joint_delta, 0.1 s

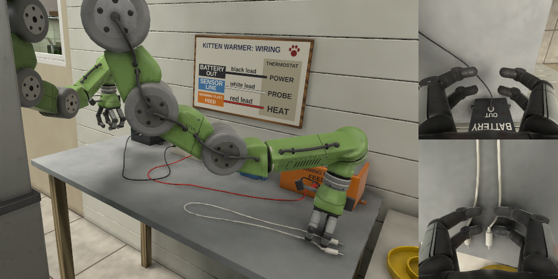R joints 44 20 26 50 127 137 73, 412 -523 0, -15 12 -98, 97 20 -12, 18, tips 18 -17 130, 18 16 130, -18 14 128, -18 -18 131. L joints 23 -11 66 59 62 -149 -55, 471 360 103, 1 0 -100, 7 100 0, 34, tips 18 25 130, 18 -25 131, -18 -25 131, -18 25 131. Torso joints 731. Base. Camera -308 -681 466, 78 55 -30, 58 -81 5

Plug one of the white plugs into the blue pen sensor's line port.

R500503496497502498501489t500506500i500496500m500498502r500506499 L499501500499500500501499t500500500i500500501m500499500r500500500 B500500500
